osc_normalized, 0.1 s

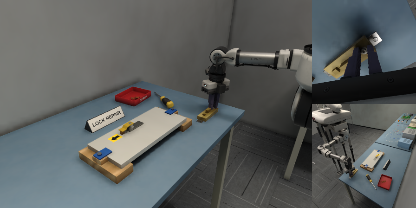R 670 -264 29, 1 -1 -100, -26 -97 1, 15. Base. Camera 163 506 459, 68 -59 -43, -65 -76 1

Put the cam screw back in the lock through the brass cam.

[0.000, 0.000, 0.000, 0.000, 0.000, 0.000, 0.79, 0.000, 0.000, 0.000]
